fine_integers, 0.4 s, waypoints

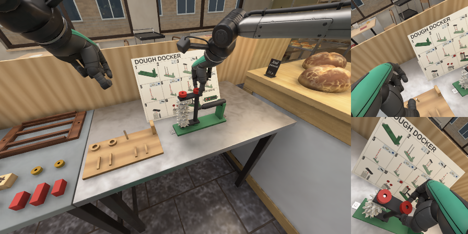R 653 15 189, 0 1 -100, 91 41 0, 16, tips 15 26 124, 15 69 125, 7 44 69, -10 42 62, -21 41 57. L 496 243 281, 13 -23 -96, -87 -50 0, 25, tips 16 -19 106, 16 -75 108, 7 -44 74, -10 -40 66, -21 -40 59. Base. Head 10 24. Camera 213 16 418, 75 16 -64, 17 -98 -5
65307,1463,18925,-16962,-26351,-57,1553,1541,2628,12399,1463,6919,12490,679,4443,6936,-990,4153,6230,-2113,4071,5657,49633,24334,28082,25890,-14951,3461,2506,1595,-1915,10601,1648,-7451,10772,659,-4391,7413,-987,-4012,6585,-2112,-3950,5900,0,0,0,1741,4184

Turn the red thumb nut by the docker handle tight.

65298,1473,18942,-16988,-26318,-78,1420,-73,2860,12399,2999,6713,12491,675,4442,6945,-995,4153,6245,-2115,4075,5608,49642,24316,28069,25890,-14952,3461,2501,1589,-1911,10599,1646,-7455,10767,660,-4392,7423,-992,-4003,6578,-2165,-3957,5825,-4,10,-3,1718,4186
